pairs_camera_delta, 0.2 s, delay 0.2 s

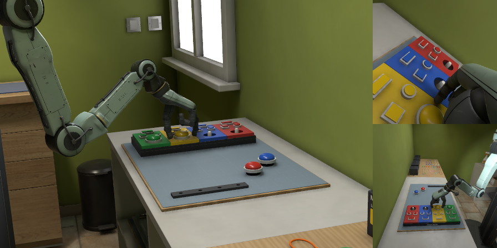R -15 30 2008, 5 97 24, 97 -11 24, 42, tips 20 14 149, 20 99 150, 8 52 84, -13 50 73. Base. Camera 572, -5 -97 -24

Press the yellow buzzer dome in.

position x=-2 y=-13 z=-4 grip=-1 thumb thumb_x=+0 thumb_y=+0 thumb_z=+0 index index_x=+0 index_y=-2 index_z=+0 middle middle_x=+0 middle_y=+1 middle_z=+5 ring ring_x=+0 ring_y=-1 ring_z=+7 | base forward=+0 left=+0 turn_left=+0.0
